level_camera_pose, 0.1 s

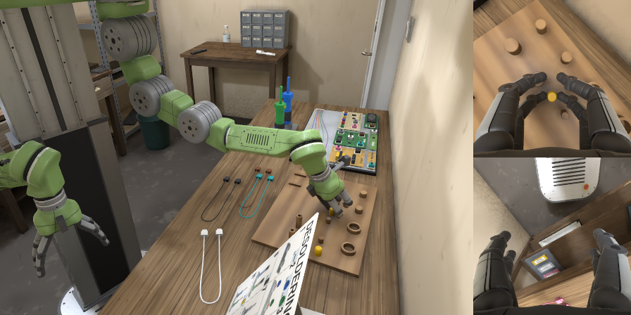R -414 586 555, 0 100 0, 78 0 63, 126, tips 18 -74 147, 18 74 147, -18 74 147, -18 -74 147. L 266 589 709, 45 87 20, 41 0 -91, 14, tips 19 14 146, 18 -16 147, -18 -16 147, -18 17 147. Base. Camera 1427, -1 51 86, 100 3 0
R396646389500600500578500563126t500500500i500500500m500500500r500500500 L566647427545587520541500409014t500500500i500500500m500500500r500500500 B500500500

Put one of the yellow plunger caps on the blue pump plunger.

L566647427545587520541500409010t499498499i500504499m500503500r500496499
